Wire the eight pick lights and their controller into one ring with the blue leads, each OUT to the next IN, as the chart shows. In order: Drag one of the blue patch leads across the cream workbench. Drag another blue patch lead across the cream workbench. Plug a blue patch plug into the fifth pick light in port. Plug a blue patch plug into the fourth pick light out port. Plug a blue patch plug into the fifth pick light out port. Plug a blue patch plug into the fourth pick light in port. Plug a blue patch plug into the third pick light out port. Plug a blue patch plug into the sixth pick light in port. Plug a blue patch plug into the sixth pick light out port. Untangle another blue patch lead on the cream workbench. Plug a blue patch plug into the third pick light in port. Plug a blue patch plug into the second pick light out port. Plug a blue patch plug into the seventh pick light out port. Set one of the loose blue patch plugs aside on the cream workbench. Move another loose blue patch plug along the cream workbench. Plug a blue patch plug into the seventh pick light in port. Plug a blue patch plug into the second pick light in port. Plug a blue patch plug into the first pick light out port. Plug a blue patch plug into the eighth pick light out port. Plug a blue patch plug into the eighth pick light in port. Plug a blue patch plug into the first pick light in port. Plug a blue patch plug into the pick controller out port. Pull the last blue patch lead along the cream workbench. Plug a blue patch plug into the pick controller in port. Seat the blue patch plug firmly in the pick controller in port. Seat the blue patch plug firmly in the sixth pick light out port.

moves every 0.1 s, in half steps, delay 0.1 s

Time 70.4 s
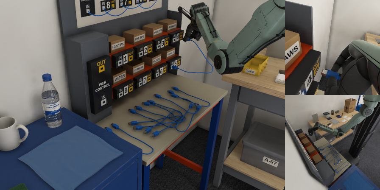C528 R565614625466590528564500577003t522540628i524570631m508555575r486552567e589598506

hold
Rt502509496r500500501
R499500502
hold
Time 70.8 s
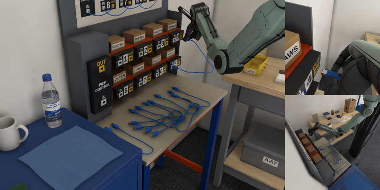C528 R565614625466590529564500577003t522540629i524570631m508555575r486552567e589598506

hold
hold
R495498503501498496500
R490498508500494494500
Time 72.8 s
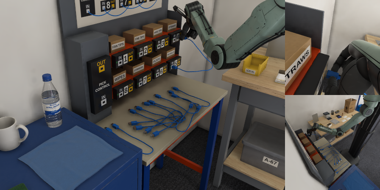C528 R561613629468590529566499575002t521541628i524570631m508555575r486552567e585594510

R483500508499504502500
R483500508499504502500
R481500509499506502500
R481500509499506502500
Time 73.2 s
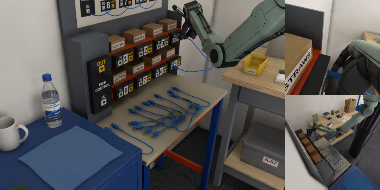C528 R559614630468590530569501572002t521541628i524570631m508555575r486552567e584592511

R481500508499504502500
R483500508499502502500
hold
hold
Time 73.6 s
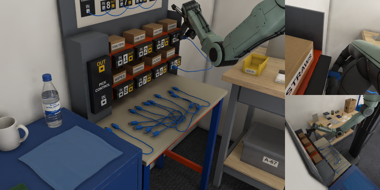C528 R559613630468590531571502570002t520541628i524570631m508555575r486552567e583592512

R489500503t504510496i502489494
R494500500t501500500i500499500
R494500500t500499500i500501500
R494496498
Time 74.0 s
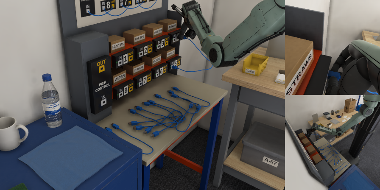C528 R559613630467589531571502571003t520540628i524572632m508555575r486552567e584592511

R502476494t500498500
R508456486i500500499
R501454459t500495500i499503498m500500501r500500501
R490472429500498500500t501495500i499506499m500499506r500498505
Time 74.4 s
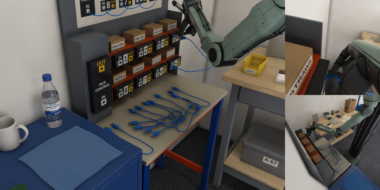C528 R559606626467589531571502571006t520538628i524573631m508555575r486552567e583593510

R481500416500494500500m500497509r500499506
R479532416500488500500t502499501m500498509r500499506
R488564429499478502500m500499508r500499506
R496586443501470502500r500498505
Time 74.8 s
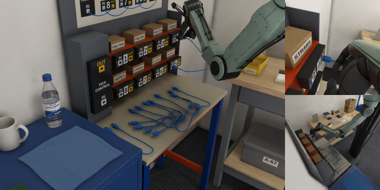C528 R555612608464589528564501577011t522535629i523579631m508552586r486550575e586604496

R501594449501468504500m500500504r500498505
R501594449501466504500
R501594449503466503500
R499594448503468503500i500499500
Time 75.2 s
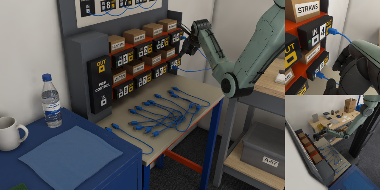C528 R555632597457588520542501591011t522535629i523579631m508552589r486548580e594614480

R500596452501470504500
R501598457501472504500
R501602471501482502500
R500600485501492502500
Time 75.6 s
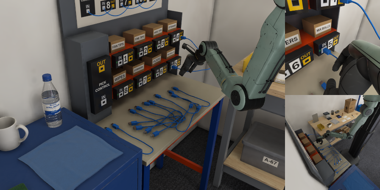C528 R554654587452587511524500597011t522535629i523578631m508552589r486548580e600618468

R502584494
R501562498500500500500
R500532500
hold
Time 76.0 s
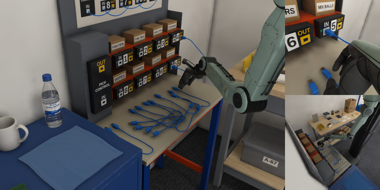C528 R554667587451587511522500597011t522535629i523578631m508552589r486548580e600618467

hold
hold
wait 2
R492512516500498500500
R482526530
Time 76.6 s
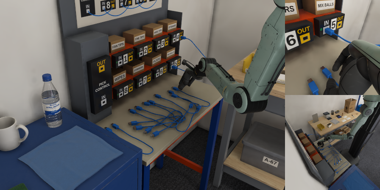C528 R554668587451587511522500597011t522535629i523578631m508552589r486548580e600618468

R481534532500498500500
R485536525500498500500
R491532512
R497526503
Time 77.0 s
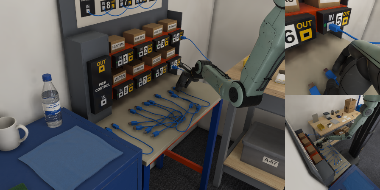C528 R550675593451587510521501598011t522535629i523578631m508552589r486548580e598616475

R500514500
Ri500501500
Rt499499500
hold
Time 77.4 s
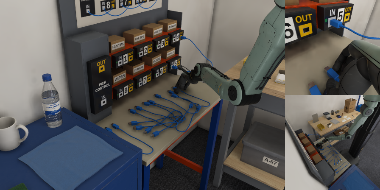C528 R550677593451586510521500598010t523535628i523577630m508552589r486548580e597616476

Rt499501500i500499500
R501506498t499504501i500496501
R503506497
Ri500496500
Rt499502500i500498500
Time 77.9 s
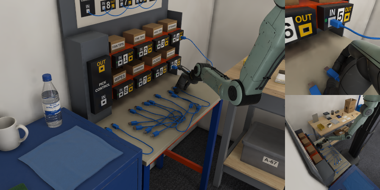C528 R550677593451586510521500598006t523538629i524575631m508552589r486548580e598616475

Rt500501498i501497498
R501504498t500508495i502490495m500500497r500501497
R503484495t501515492i503484491m500500496r500500496
R508458492500502500500t501516493i503485492
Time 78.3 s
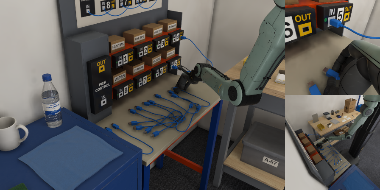C528 R551677593451587510521501598002t523540627i525571629m508552588r486549578e598616474

R511438490500512500500i503486493m500500496r500500497
R511428490500524500500t502517493i503484492m500500496r500500497
R508424492500530500500m500500496r500500497
R510426494500532500500t503517492i502482490m500500496r500501497
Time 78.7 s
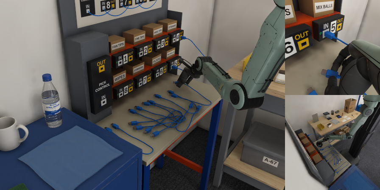C528 R553663591453586517533500594001t522541627i525571630m508552583r486549574e598618469

R515430512500530500500m500500496r500501497
R522436533500526500500
R532458558498520499500t503517491m500501497r500501497
R539482579498514499500
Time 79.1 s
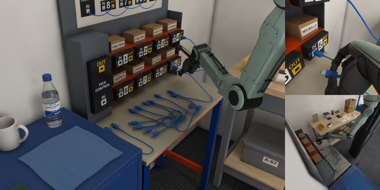C528 R557648596457586527552500585001t522541628i528570631m508552578r486550571e596616475

R543496588500512500500
R542504585501510498500t504517491i500482489m500501498r500501498
R531516578501510498500
R517526571502510499500
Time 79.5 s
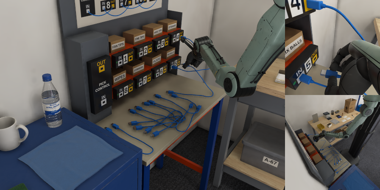C528 R567649615459587529559501581002t522541628i526571631m508554576r486551568e595609490

R494528552t503519491i504481489r500501500
R479522532
R482512514
hold
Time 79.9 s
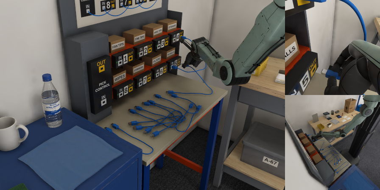C528 R565654625460587531562500579002t522541628i524570631m508554575r486552567e593604498

Rt503518491i504482490
Rt502514493i503485492r500500499
Rt501510496i502489495m500501499
Ri502490495
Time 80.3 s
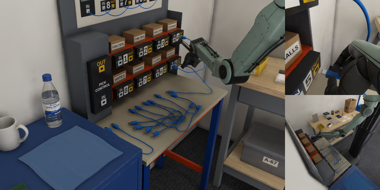C528 R565654625461586531562500579002t522541628i524570631m508554575r486552567e592605498

R498498501
R495496505501498496500m500499501
R489496510504496493500
R487498511504498493500
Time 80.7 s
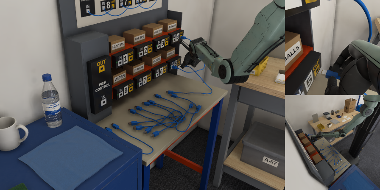C528 R564654626462587532561498579002t521541629i524570631m508554575r486552567e592604499

R487500509501498496500
R488498507
R492498506
R495500503
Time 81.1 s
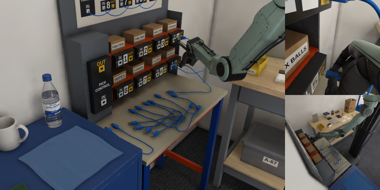C528 R562653628464588532560496580002t521541629i524570631m508554575r486552567e590602501

Rt503512495i503488494r500500501
Rt503513494i503486492
Rt504515493i503484491
Rt503517492i502482490
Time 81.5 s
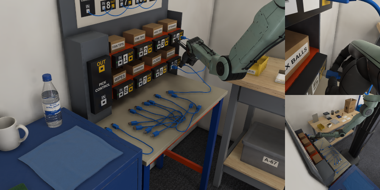C528 R562654628464588532560496580002t521541628i526570632m508554575r486552567e590602501

R494500500500502500500t504519490i502480487
R491500502500504500500
R491500502499504502500
R491500504501504502500
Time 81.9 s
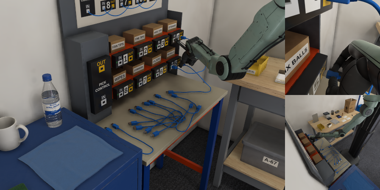C528 R562653628464587533562496579001t520541628i524571632m508554575r486552567e590602501

R488500505501504502500
R490500506499506502500
R488500505499506502500
R486500507499504502500
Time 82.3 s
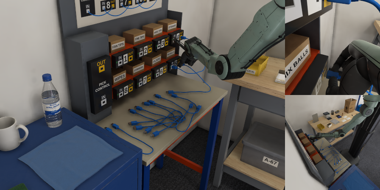C528 R561653629464587534565497576001t520542628i524571632m508554575r486552568e589601502

R483500508501504504500
R483498508501504504500
R481500509499504502500
R481500509499504502500
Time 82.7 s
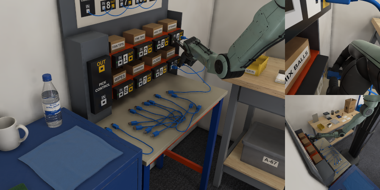C528 R560654629463586536568499573001t519542628i524571632m508554575r486552568e588600503

R480498511501504502500
R480498511501504502500
R483500510499504502500
hold
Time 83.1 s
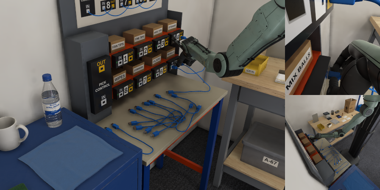C528 R559653630463585537570500571001t518542628i524571632m508554575r486552568e587599504

hold
R491498504t504515493i503484491
R494498500t502505498i501494497
R496500501t500499500i500500499
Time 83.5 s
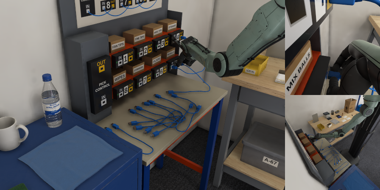C528 R559653630463585537571500571001t519542628i524571632m508554575r486552568e587600503

R496496501i500501500
R501476496t500498500
R508456486i500501500
R502458455t500497500i500503499m500500501r500500501
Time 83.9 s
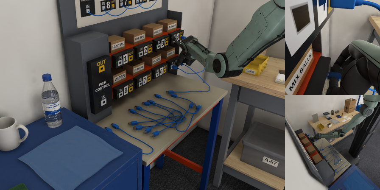C528 R559650630462585537571500571004t518540628i524572632m508554575r486552568e588601501

R489470425t502493501i499507499m500499506r500498505
R479490406498498499500t503495501i500505499m500498509r500499506
R473508400497496497500m500498509r500499506
R476518396495494495500t502500500m500500507r500499506
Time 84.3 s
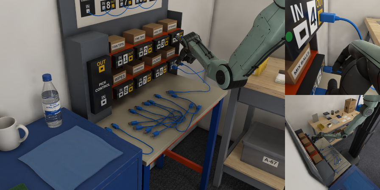C528 R556644612463585537570500571011t521534629i523578631m508552583r486551573e589611486

R482518394493492494500m500501505r500498505
R484514395493490494500r500498504
R483512392493490494500m500500502r500499503
R484520395493490494500
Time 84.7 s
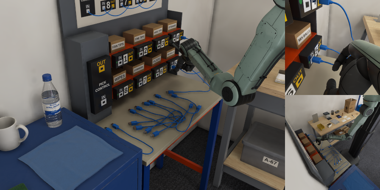C528 R552648589465588532566499575011t522535629i524578631m508553589r486548578e593617468

R485532401493492494500
R487558416493492494500
R490578435495494495500
R494574461497496497500
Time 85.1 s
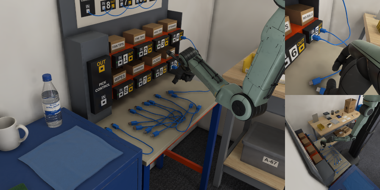C528 R549657569467591526561499579011t522535629i524578631m508552589r486548580e598620455

R496560482
R500534494
R501510498
hold
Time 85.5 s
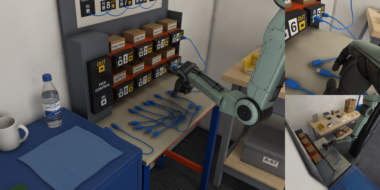C528 R548668565468591525560500580011t522535629i524578631m508552589r486548580e599621453

hold
hold
hold
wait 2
R497512518
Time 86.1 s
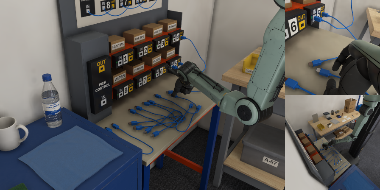C528 R548668565468591525560500580011t522535629i524578631m508552589r486548580e599621453

R495524534500502500500
R495534536
R494536530
R498532516
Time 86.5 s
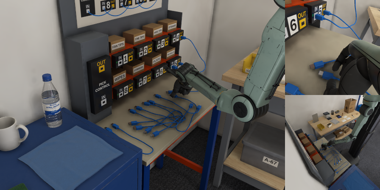C528 R547674571468591525561500579011t522535629i524578631m508552589r486548580e596620459

R499524504
R501516498
hold
Ri499500500
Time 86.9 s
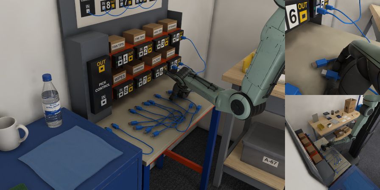C528 R547677573468591525561500579011t522535628i524578630m508552589r486548580e595619460

Rt500499501
Rt500501501i500499500
Rt500504501i500495501
R502506499
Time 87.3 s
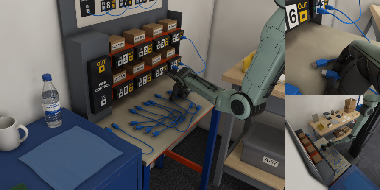C528 R547677573467591525561500579009t522536628i523577630m508552589r486548580e595619460

Ri501495500
Ri501495500
Ri501495500
Rt500497500i500499500
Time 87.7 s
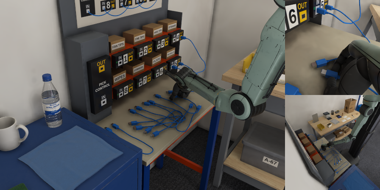C528 R547677573468591525561500579004t523539628i524571631m508552589r486548580e596619460

Rt500504498i501494497m500500499r500500498
Rt501512494i502488493m500500496r500500496
Rt501518491i503484490
Rm500500496r500500496
